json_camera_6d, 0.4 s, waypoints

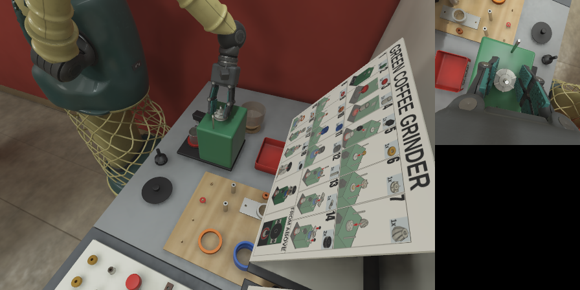R 8 -121 779, -15 90 40, -92 -28 28, 43. Camera 1491, -2 -66 -75
{"arm": {"position": [0.008, -0.121, 0.779], "rotation": [-0.366, 0.326, -0.872, -0.918, -0.279, 0.281], "gripper": 0.043}}

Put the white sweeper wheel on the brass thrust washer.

{"arm": {"position": [0.009, -0.117, 0.784], "rotation": [-0.365, 0.317, -0.875, -0.919, -0.276, 0.283], "gripper": 0.034}}
